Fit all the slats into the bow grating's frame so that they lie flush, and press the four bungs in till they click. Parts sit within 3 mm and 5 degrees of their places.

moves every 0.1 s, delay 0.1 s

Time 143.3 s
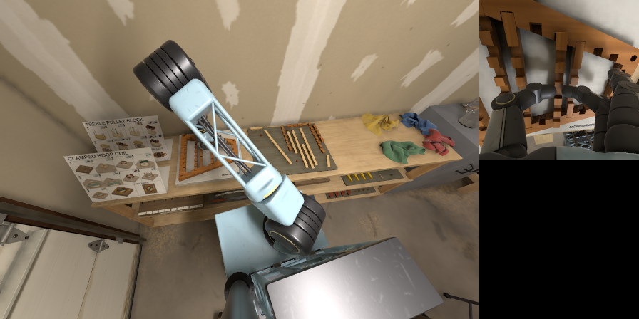C558 R452715409514599503598486512008t500483658i530597676m500515661r470595676e458555338 E484557

R499502500500500501500
R500503500499500502500
R502504500499500502500
R502504500500500503500
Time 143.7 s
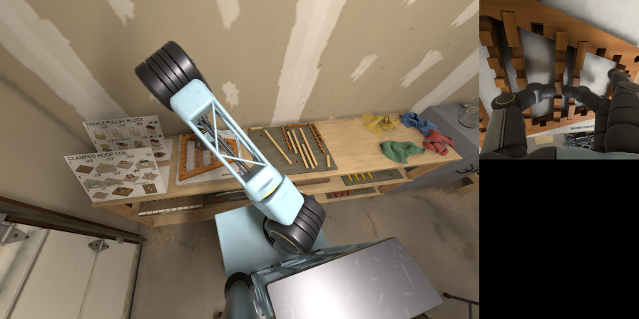C558 R452716409512599502598487512008t500483658i530597676m500515661r470595676e458555339 E484557

R501504500500500503500
R501503500500500503500
R501503500499500503500
R501503500499500503500
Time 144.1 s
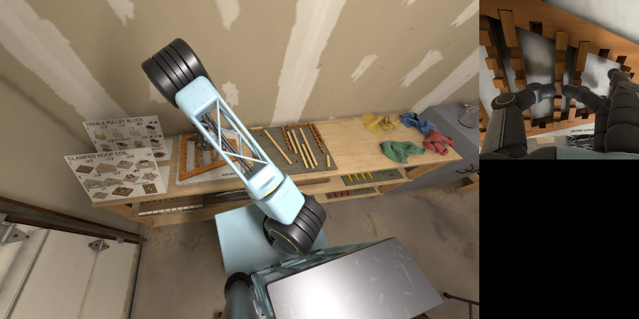C558 R452718409509600502599491513008t500483658i530597676m500514661r470595676e461555342 E484557

R501503500
R501502500500500501500
hold
hold
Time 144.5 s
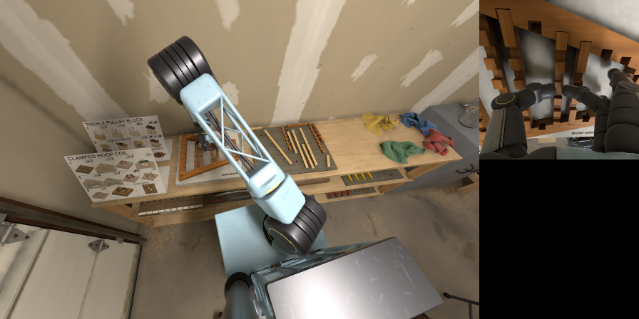C558 R452719409506600501599494513008t500483658i530597676m500514661r470595676e464555344 E484557

Rt500504498i500499500m500493496
Rt500501500m500498499
Rt500499500i500501500m500501500
Ri500501500
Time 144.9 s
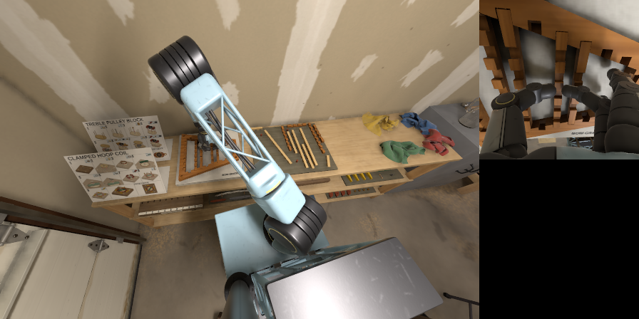C558 R452719409506600501599494513008t500483659i530596676m500514661r470595676e464555344 E484557

Rt500498500m500502500
Rt500497500i500509495m500504500r500510495
Ri500515491r500519489
Rt500498499i500520487r500520488
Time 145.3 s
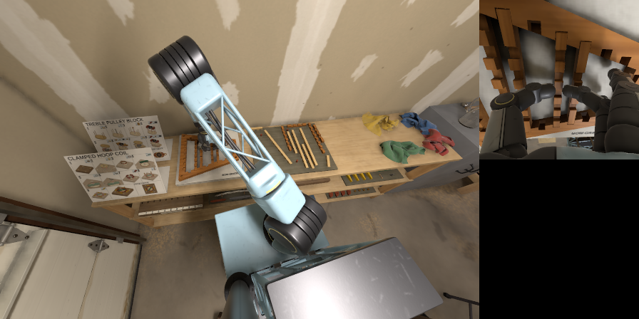C558 R452719409506600501599494513012t500481659i530598675m500516661r470596675e463555344 E484557

Ri500518487r500519487
Ri500513490m500500499r500513490
R500498500i500508493r500508494
R500492500r500505496
